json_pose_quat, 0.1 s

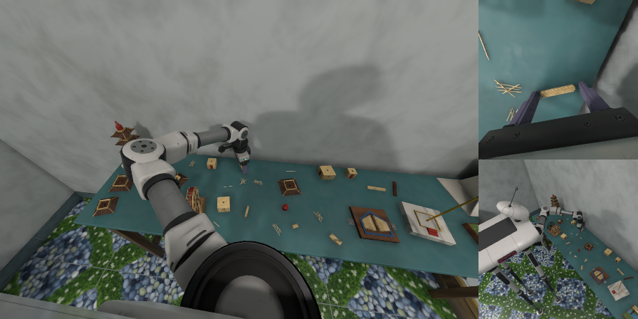R 774 66 16, 4 -6 -100, 89 45 1, 78. Base. Camera 248 10 638, 67 9 -74, 13 -99 0
{"arm": {"position": [0.774, 0.066, 0.016], "rotation": [0.033, 0.523, 0.852, -0.017], "gripper": 0.078}, "base": [0.000, 0.000, 0.000]}

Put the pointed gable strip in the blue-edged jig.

{"arm": {"gripper": 0.063}}
